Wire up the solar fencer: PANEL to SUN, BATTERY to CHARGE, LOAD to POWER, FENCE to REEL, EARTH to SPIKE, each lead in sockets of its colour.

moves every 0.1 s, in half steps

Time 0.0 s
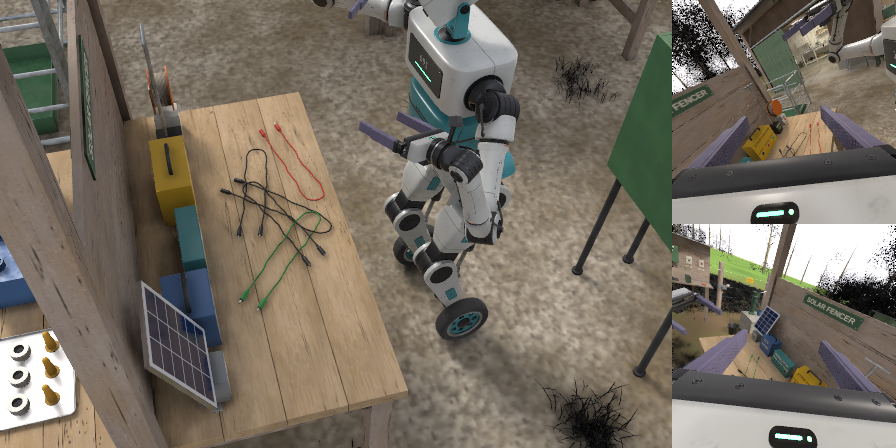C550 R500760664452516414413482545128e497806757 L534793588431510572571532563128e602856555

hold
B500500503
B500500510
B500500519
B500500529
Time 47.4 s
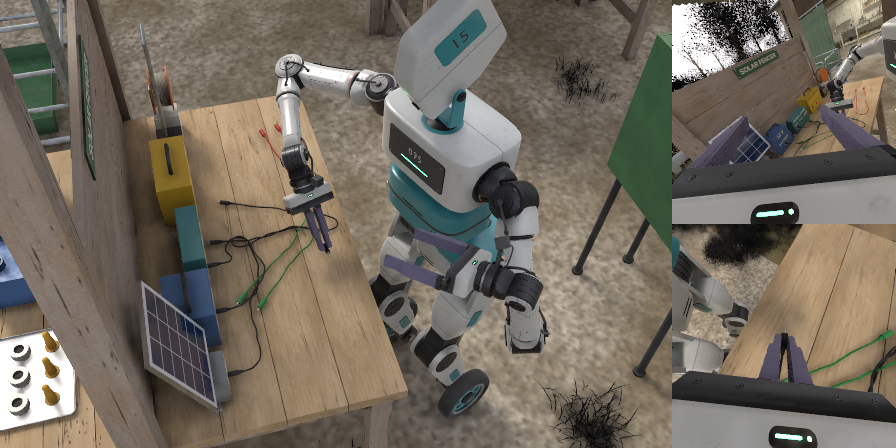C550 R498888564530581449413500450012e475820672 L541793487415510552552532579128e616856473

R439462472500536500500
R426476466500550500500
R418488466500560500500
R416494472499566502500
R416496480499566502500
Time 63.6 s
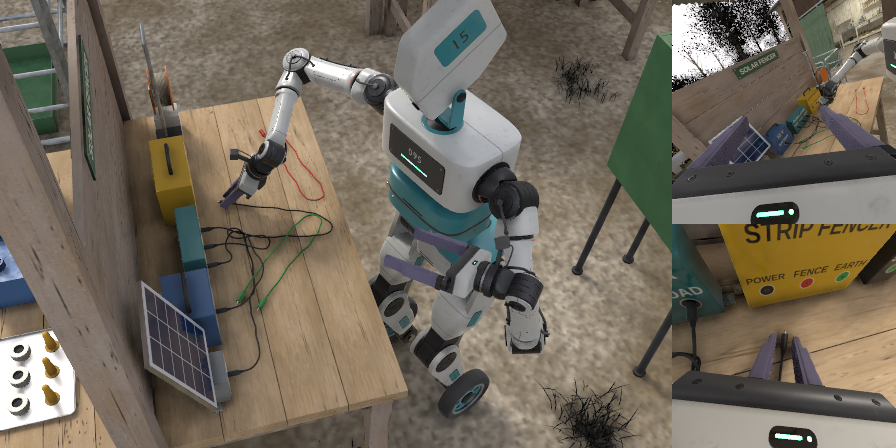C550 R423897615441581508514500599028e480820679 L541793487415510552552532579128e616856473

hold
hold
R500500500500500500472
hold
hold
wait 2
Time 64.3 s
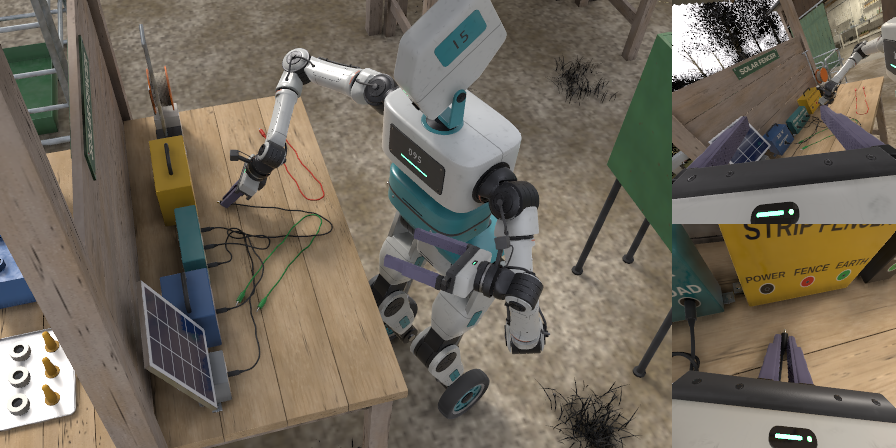C550 R423897615441581508514500599011e480820679 L541793487415510552552532579128e616856473

hold
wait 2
R499488502
R498476499
R495460497500494500500
R491450494500488500500
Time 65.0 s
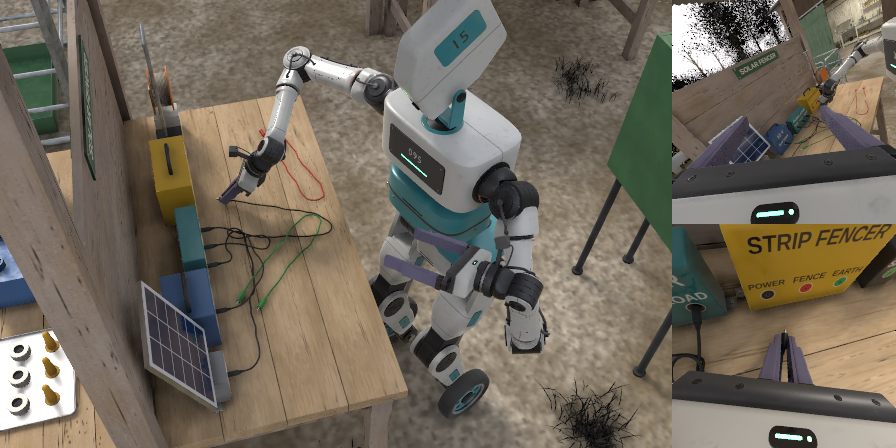C550 R422892615441581507512500599011e480818680 L541793487415510552552532579128e616856473

R487448493500476500500
R484456490500464500500
R478476488500460500500
R471496484500462500500
R467512485500472500500
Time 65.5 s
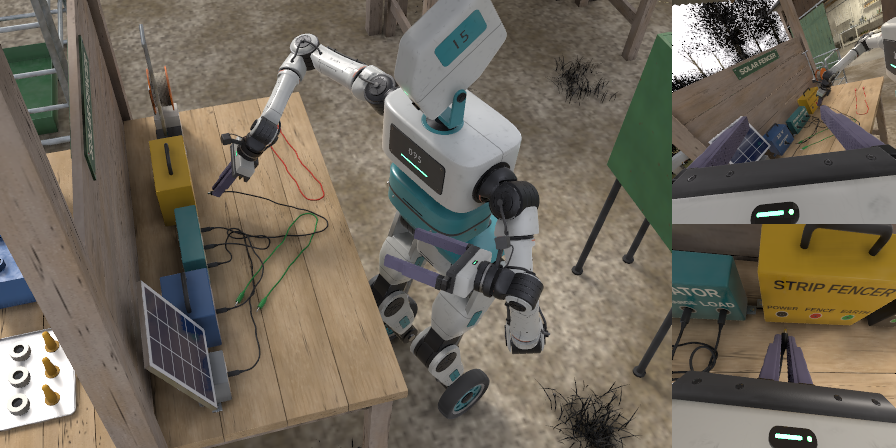C550 R417884612442581490482499598011e485812686 L541793487415510552552532579128e616856473

R468520489500484500500
R475520491
R485514494500498500500
R494508498
R498502501
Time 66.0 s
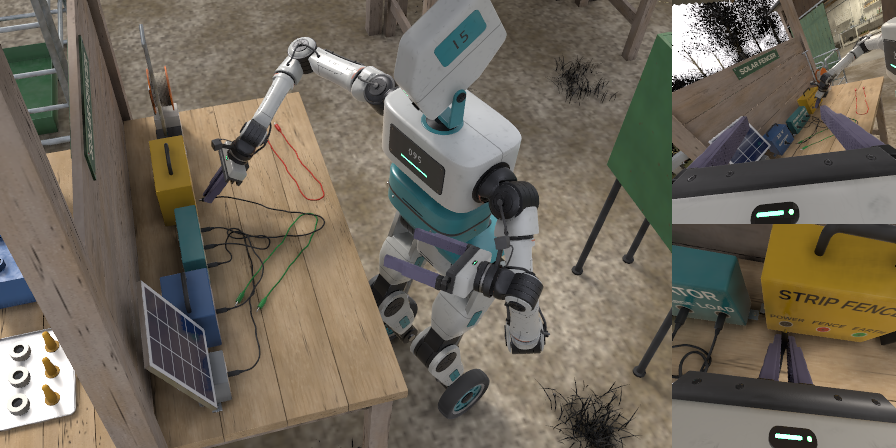C550 R411888610443581485474499597011e484814684 L541793487415510552552532579128e616856473

R500500500
hold
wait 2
R498500499
R494500498
R493500496
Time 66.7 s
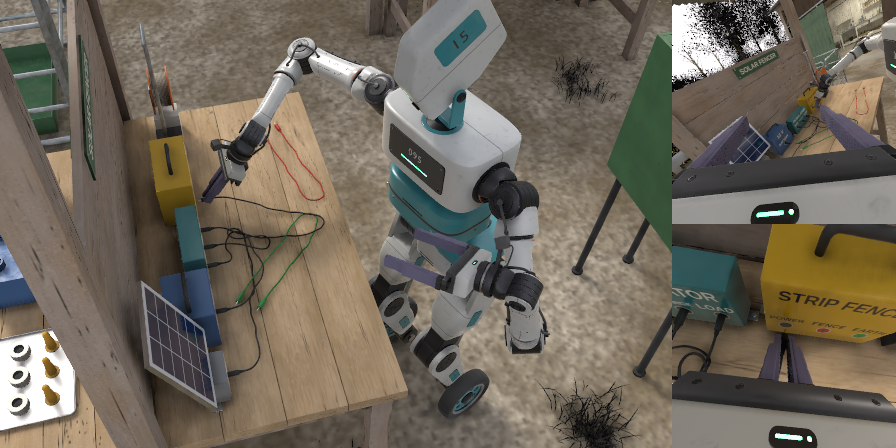C550 R410888609443581485474499597011e483815684 L541793487415510552552532579128e616856473

R493500496499500502500
R492500498
R492500500
R490498499
R490498497
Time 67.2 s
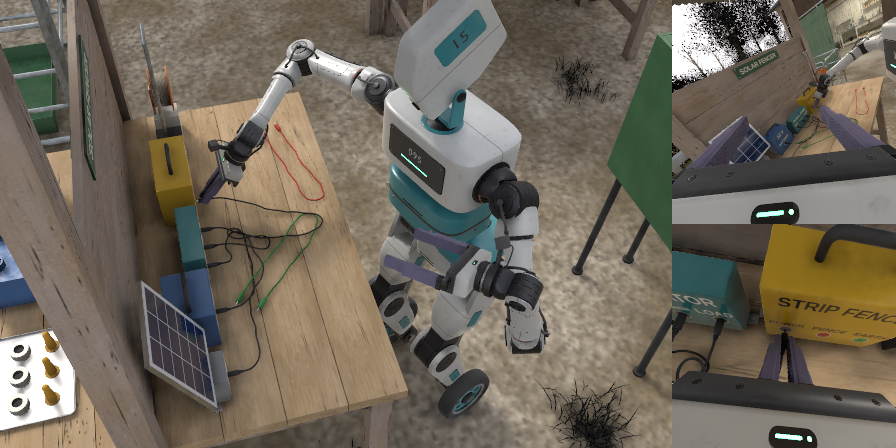C550 R408888609443581485474499597011e482815683 L541793487415510552552532579128e616856473

R490498497
R488498497499500502500e495492497
R486496496499500504500e497494497
R483496495
R481496495
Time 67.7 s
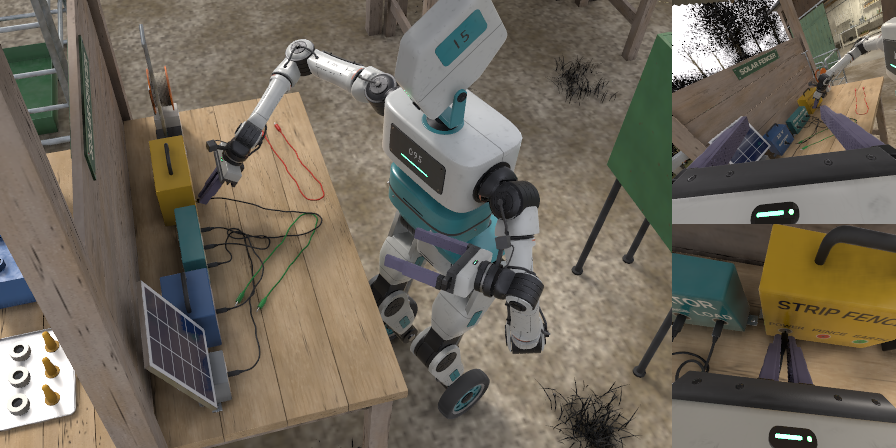C550 R408888608443581485474499597011e482815682 L541793487415510552552532579128e616856473

R479496494
R475494493498498506500
R472494495
R473494493496500507500
R477494494
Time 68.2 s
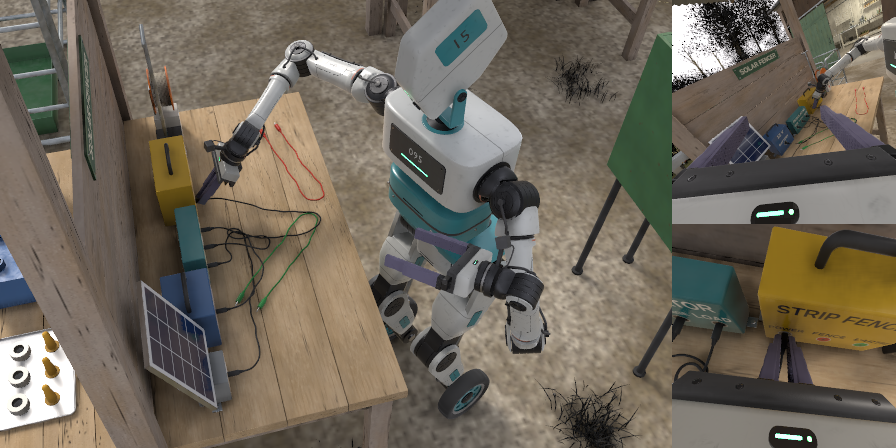C550 R406888608443581485474499596011e481815681 L541793487415510552552532579128e616856473

hold
hold
hold
R486496496498500506500
R494498498499500504500
R498498499
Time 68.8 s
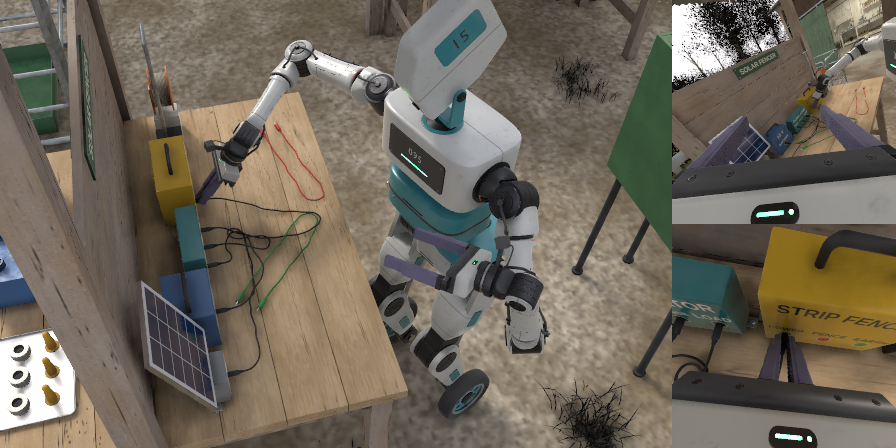C550 R406888608443581485474499597011e481815681 L541793487415510552552532579128e616856473

R500500500499500502523
hold
hold
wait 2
R500500500
hold
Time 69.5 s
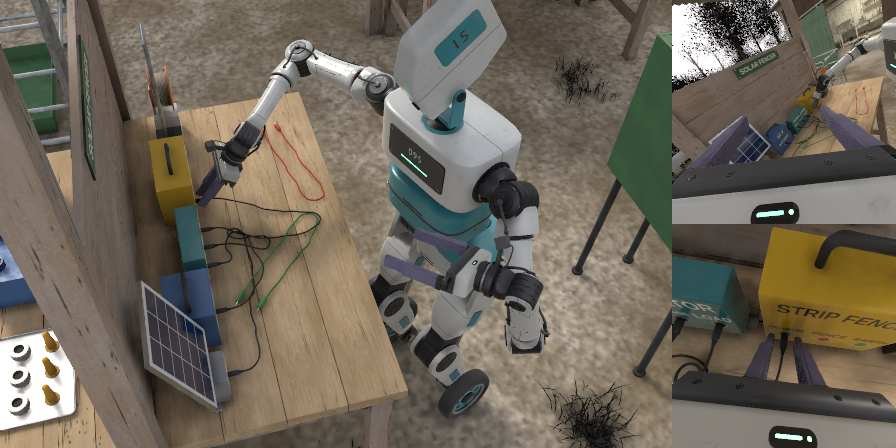C550 R406888608442580485474499597034e481815682 L541793487415510552552532579128e616856473

hold
R508492502
R515484504
R528472512500502500500
R538464522500508500500
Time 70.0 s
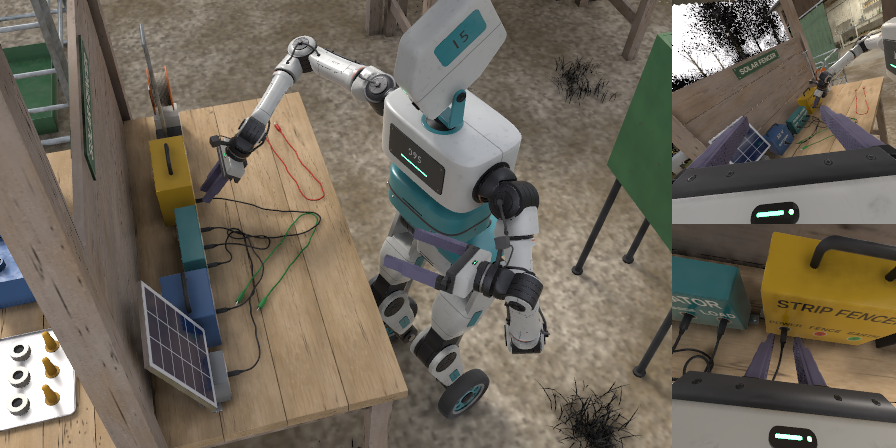C550 R411883610442580486475499597034e483813684 L541793487415510552552532579128e616856473

R544464545500520500500
R548472569500532500500
R545486595501544498500
R543496613501556498500
R542502623501562498500
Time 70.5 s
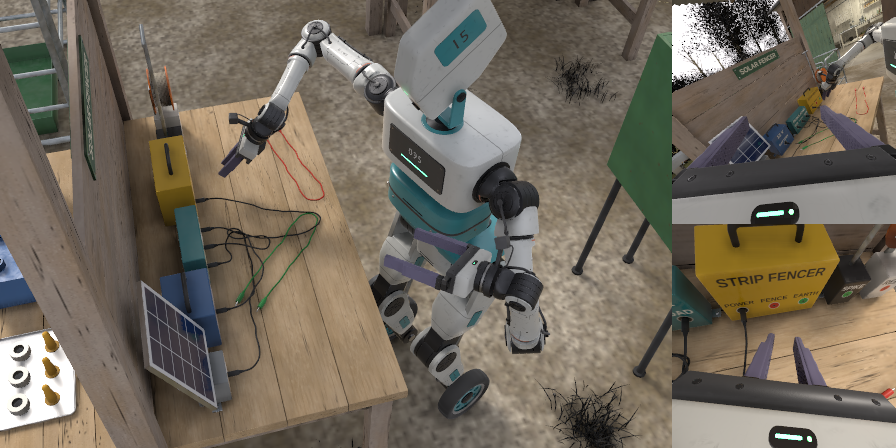C550 R423878633441580509514500599034e493806693 L541793487415510552552532579128e616856473

R543506625501564498500
R545506628501566498500
R545504626500566500500
R548504624500566500500e535484517
R548506622501564498500
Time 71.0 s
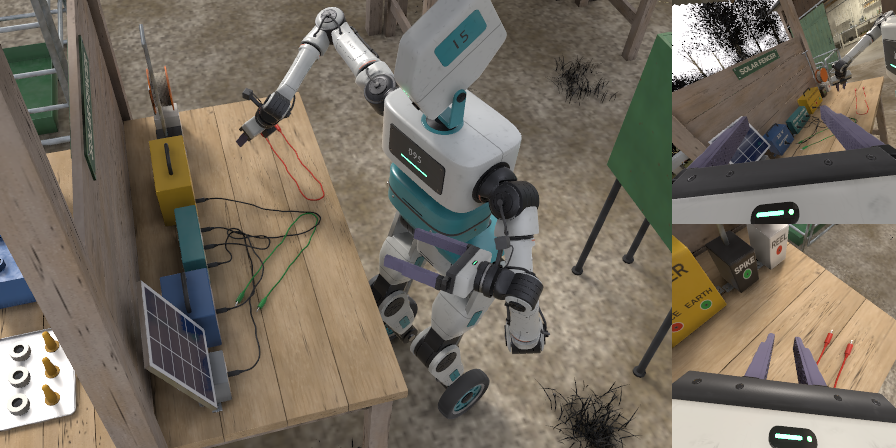C550 R436879668457581540569500572034e503799699 L541793487415510552552532579128e616856473

R544512615501556498500
R541520604500544500500
R532526583500530500500
R525530562500518500500
R516526541
